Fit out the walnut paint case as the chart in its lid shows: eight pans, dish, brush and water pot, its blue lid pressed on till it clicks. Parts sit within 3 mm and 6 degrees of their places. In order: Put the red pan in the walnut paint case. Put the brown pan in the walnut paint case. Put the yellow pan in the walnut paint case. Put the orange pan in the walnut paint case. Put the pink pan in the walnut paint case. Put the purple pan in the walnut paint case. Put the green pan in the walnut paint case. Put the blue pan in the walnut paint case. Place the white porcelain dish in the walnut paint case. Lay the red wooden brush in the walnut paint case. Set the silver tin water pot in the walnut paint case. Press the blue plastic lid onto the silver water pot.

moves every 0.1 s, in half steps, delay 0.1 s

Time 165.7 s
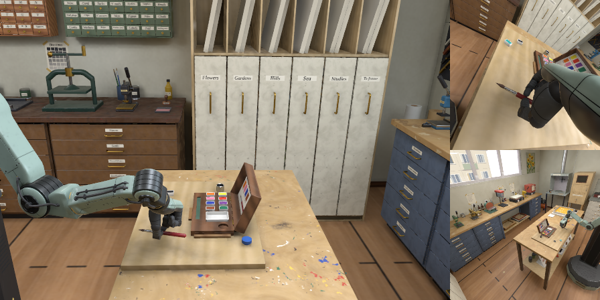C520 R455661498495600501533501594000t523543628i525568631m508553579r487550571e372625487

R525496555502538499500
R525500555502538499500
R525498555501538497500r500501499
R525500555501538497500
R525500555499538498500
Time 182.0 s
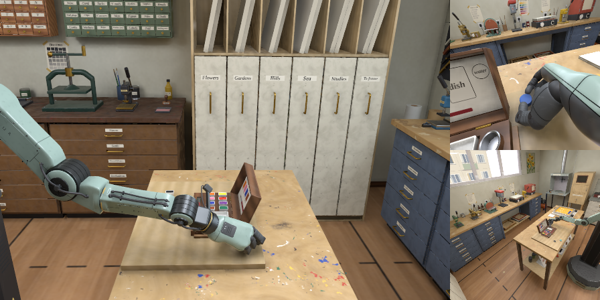C520 R520669501531574559589500454013t523533629i523578631m508552582r487549573e390613490

R465462497500510500500
R452464502500514500500i501497499
R446468504500516500500i501496499r500501499
R445478520500520500500t500502498i501495498m500500498r500501498
R444488541500524500500t500503498m500500497r500501497
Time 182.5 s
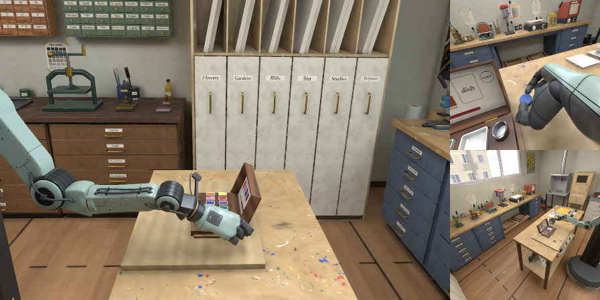C520 R510660501537575555584500445013t523533629i524578631m508553580r487550572e376623492

R455494558500526500500i501494497m500500497r500501497
R475498571500526500500t500504498m500501497
R489500563502518499500r500501498
R497504544502510499500
R502504521500504500500
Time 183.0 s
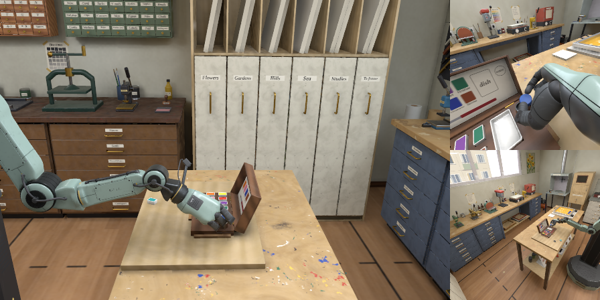C520 R501658515549574546569499428014t523533629i524578631m508554576r487551568e364629501

R502504508t499502498i500496498
Rt499501499i500497499m500499501r500499501
Rm500499503r500499503
hold
Rm500500503r500499503
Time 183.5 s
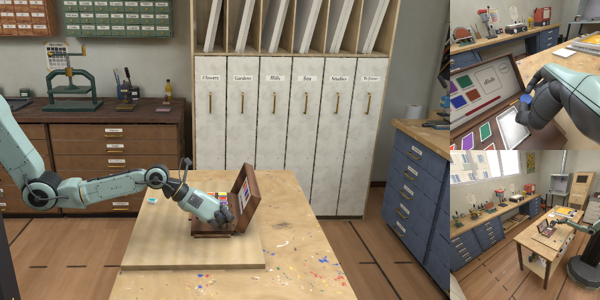C520 R501659518550574545568499426014t522533629i523578631m508553577r487551569e365629503

hold
R500500500501500502500
R501500502499500503500
R503502501
R501504502
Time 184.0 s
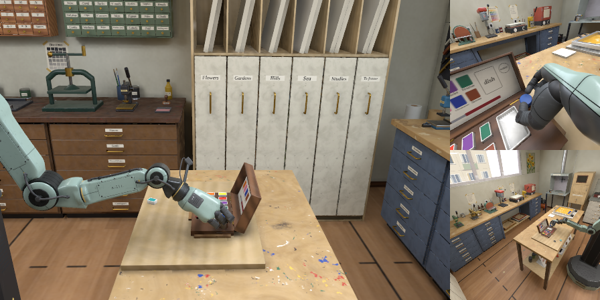C520 R501659518549575545568500426014t522533629i523578631m508553580r487550571e365628503

R500506500
R500508500
R499508498
R499506498
R500508500
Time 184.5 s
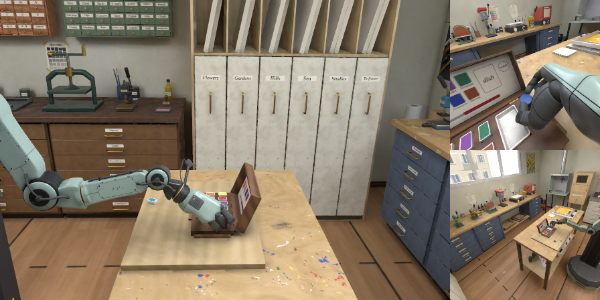C520 R502661518549575545568500427014t522533629i523578631m508553580r487550571e365628503

R498510501
R498512501i501496499
R500514500t499502499m500500499r500500499
R500516500i501495498m500500498r500501498
R500518500t499503499m500500497r500501497
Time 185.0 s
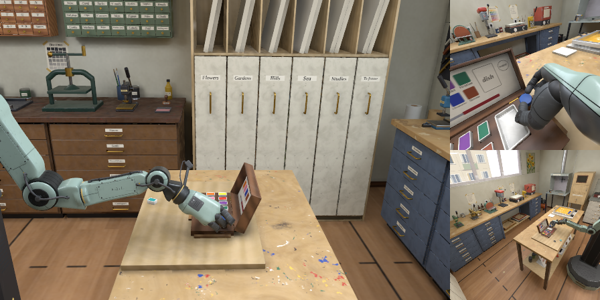C520 R502661518549575545568500427014t523533628i524578630m508553579r487550571e365628503

Rt499504499i501494498
R500516500r500501498
R500512500m500501499
R500508500t498504498i500494498
R500504500
R500500500
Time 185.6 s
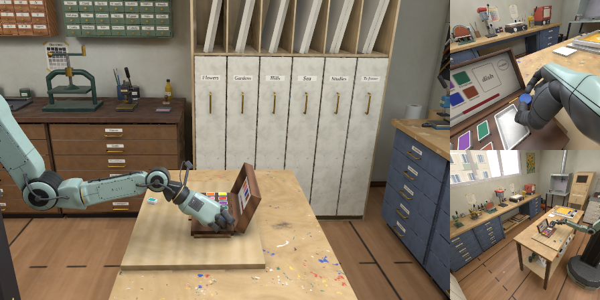C520 R502662518549575545568500427014t524533629i524578630m508554576r487552568e365628503

R500498500
hold
Rt499503498m500500499
Rt499501499i501496499m500499500
Rt499500499i501497499m500499502r500499502
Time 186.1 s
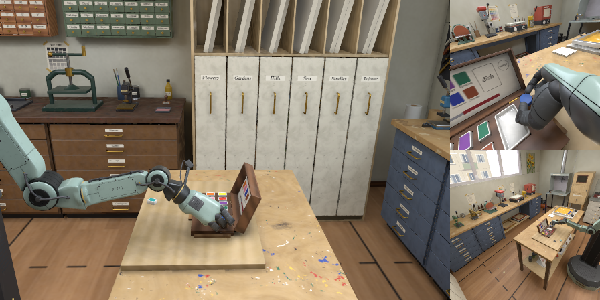C520 R502661518549575545568500426014t523533629i523578630m508554576r487552568e365628503

Ri500499500m500500501r500500501
Rt500501500i499500500m500501500r500500499
Rt501500500i499501500m500501499r500501499
Rt501499500i500501500r500500499
Rt500498500i500502500
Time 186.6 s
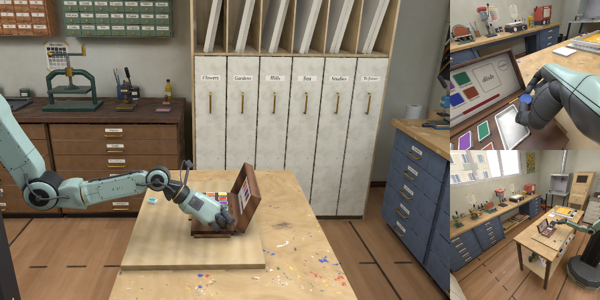C520 R502661518549575545568500426015t523533629i523578631m508554577r487552568e365628503

R500500500i500502500
Rt500498500
Rt500499500
Rt499500500i500501500m500499504r500499504
R500496500m500498508r500497507
R497488499t500501500m500498509r500497508
R493476499t500501500m500499508r500498507
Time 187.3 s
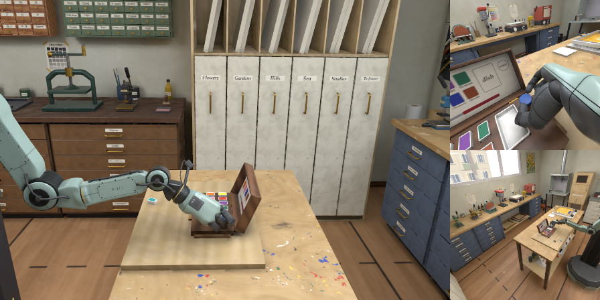C520 R502661518549575545568500426018t522530629i523581631m508553580r487550571e365628503

R480462496501500497500m500500505r500500505
R469446495504498496500m500500503
R453438494504498496500r500500502
R438436493503500496500m500500501
R434436493t500496500i499504500
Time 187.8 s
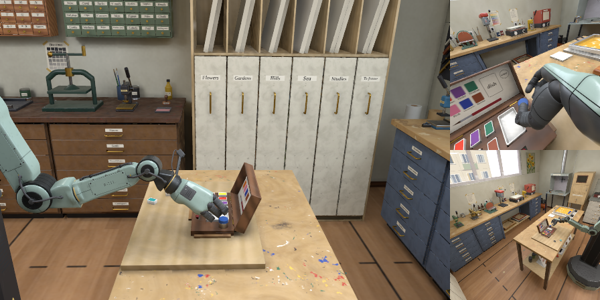C520 R494649517550573546568499427017t522531629i523581631m508552589r487549579e359631502

R435436494499498503500t500492501i499507500
R444446494496498504500t499490504i498510503
R458458496496500504500t497489509i498508507
R475472499498500505500t496494507i498505507
R488486499t497497505i499504506
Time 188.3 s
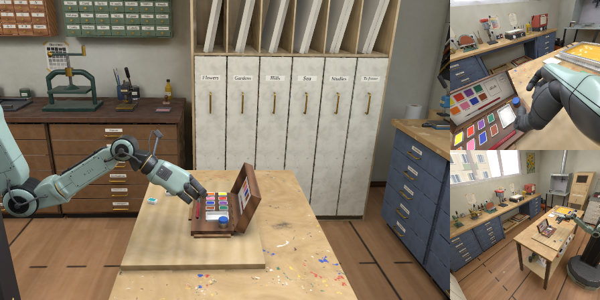C520 R478633515550574545568499426032t521521633i521592634m508552589r487548580e350633501

Rt498499502
Rt500499502
R500500500
Rt502499500
hold
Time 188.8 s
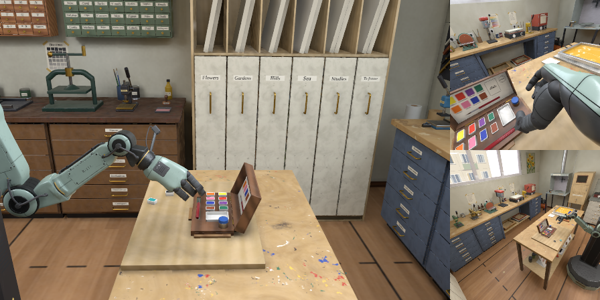C520 R477632515549575545568500427038t519517639i520596640m508552589r487548580e351633501

hold
hold
hold
hold
hold
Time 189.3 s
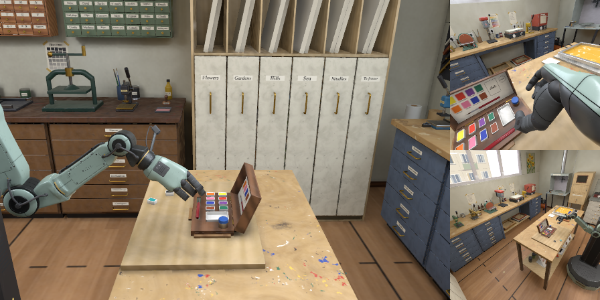C520 R477632515549575545568500427038t520516639i520596640m508552589r487548580e351633501

hold
hold
hold
hold
hold
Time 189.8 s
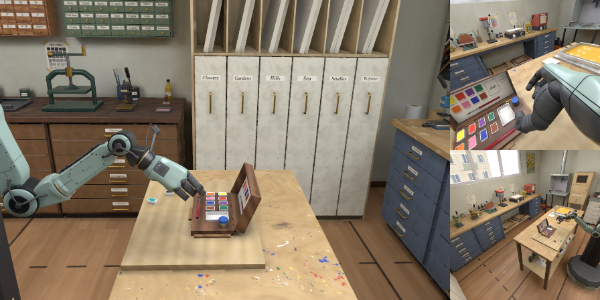C520 R477632515549575545568500427038t520516639i520596640m508552589r487548580e351633501

done
